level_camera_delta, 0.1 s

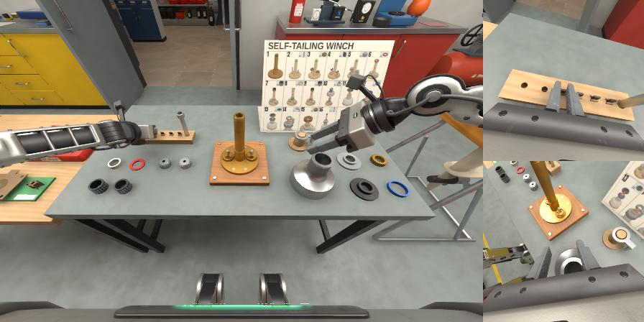R 193 294 311, -58 76 27, 43 1 90, 49. L -361 420 510, 0 61 79, 100 0 0, 12. Base. Head 0 50. Camera 469, 0 77 64, 100 0 0

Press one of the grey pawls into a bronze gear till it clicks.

R500500500 L505483497500501500488 B500500500
